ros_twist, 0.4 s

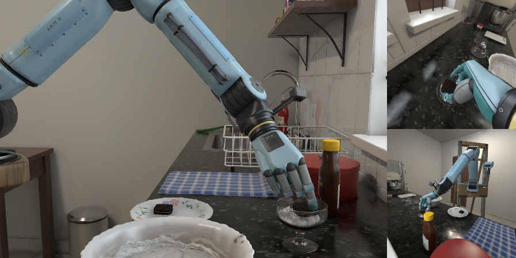R 653 -605 97, 34 -25 -91, -60 -80 0, 29, tips 15 16 124, 15 78 126, 6 43 74, -10 40 66, -21 39 60. Camera 73 -988 316, 62 77 -13, 78 -63 0

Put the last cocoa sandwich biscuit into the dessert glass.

twist: {linear: {x: -0.051, y: 0.129, z: 0.091}, angular: {x: -0.03, y: -0.04, z: -0.07}}
gripper: {position: 0.034}
thumb: {thumb_x: 0.000, thumb_y: -0.004, thumb_z: 0.000}
index: {index_x: 0.000, index_y: 0.006, index_z: 0.000}
middle: {middle_x: 0.000, middle_y: 0.000, middle_z: 0.000}
ring: {ring_x: 0.000, ring_y: 0.000, ring_z: 0.000}
little: {little_x: 0.000, little_y: 0.000, little_z: 0.000}
